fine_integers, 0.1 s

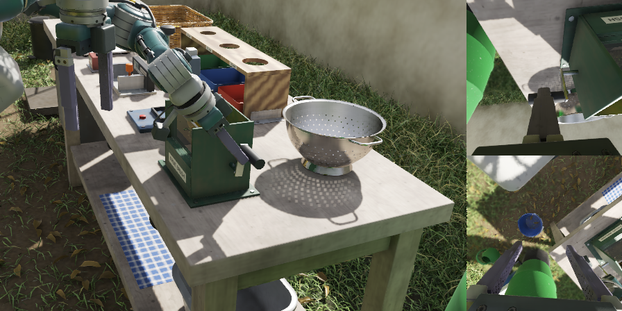R 290 56 267, 0 0 -100, 0 100 0, 80. L 464 276 131, 44 44 -79, -71 71 0, 0. Camera 733 -570 568, -29 85 -44, 94 34 6
28978,5632,26669,-5,-31415,-2,8000,46422,27602,13090,-9582,23147,3323,0

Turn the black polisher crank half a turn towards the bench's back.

28987,5639,26680,-3,-31415,-2,8000,48466,29676,13089,-9574,23135,3324,0
